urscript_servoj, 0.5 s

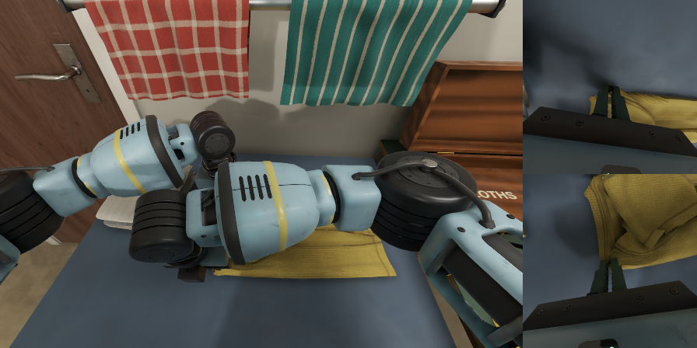R joints 113 -8 -95 94 73 -95 102, 393 109 797, 18 -10 -98, 0 -99 11, 8. L joints 103 25 -76 90 79 -92 63, 531 89 795, -6 -10 -99, 0 -99 10, 8. Torso joints 338. Base. Head 3 46. Camera 216 4 1240, 70 4 -72, 5 -100 0
servoj([1.9781, -0.1447, -1.6537, 1.6474, 1.2660, -1.6651, 1.7876]) # right
rq_move(237) # right
servoj([1.8061, 0.4421, -1.3258, 1.5791, 1.3806, -1.6081, 1.0945]) # left
rq_move(237) # left
set_torso([0.338])
set_base([0.000, 0.000, 0.0000])
set_head([0.0515, 0.7973])

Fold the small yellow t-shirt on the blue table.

servoj([1.9789, -0.1351, -1.6435, 1.6610, 1.2637, -1.6590, 1.7911]) # right
servoj([1.8167, 0.4366, -1.3285, 1.5843, 1.3805, -1.6277, 1.1074]) # left
rq_move(236) # left
set_base([0.000, 0.000, -0.0001])
